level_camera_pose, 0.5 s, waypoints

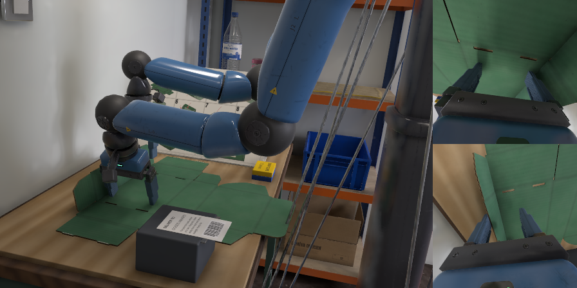R -174 352 1066, 6 100 -2, 95 -6 -31, 61. L -165 406 917, 11 93 36, -95 0 30, 94. Base. Camera 437, 2 28 96, 100 -7 0
R457588517506600498595494469061 L459601479511593536405500530094 B500500500

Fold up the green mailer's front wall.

R453593518500600500595500469006 L459604479512593536405500531094
